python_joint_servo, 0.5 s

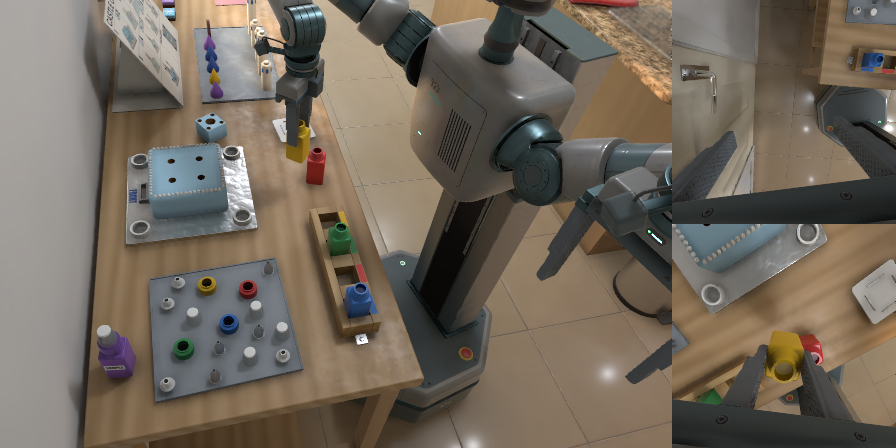R joints 126 43 -109 140 -68 76 -38, 381 -181 1029, 0 -1 -100, -79 -62 0, 43. L joints 15 130 9 98 133 -106 12, 348 523 1304, 0 0 -100, 0 -100 0, 128. Torso joints 659. Base. Camera 768 632 1767, -35 -55 -75, -89 45 9
right.servo_j([2.200, 0.749, -1.899, 2.446, -1.186, 1.319, -0.665])
right.gripper.move(0.043)
left.servo_j([0.260, 2.262, 0.152, 1.715, 2.330, -1.849, 0.217])
left.gripper.move(0.128)
torso.move(0.659)
base.move(0.000, 0.000, 0.000)

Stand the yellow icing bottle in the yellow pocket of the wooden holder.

right.servo_j([2.127, 0.463, -1.787, 2.379, -1.182, 1.254, -0.867])
right.gripper.move(0.037)
left.servo_j([0.262, 2.260, 0.151, 1.716, 2.330, -1.849, 0.218])
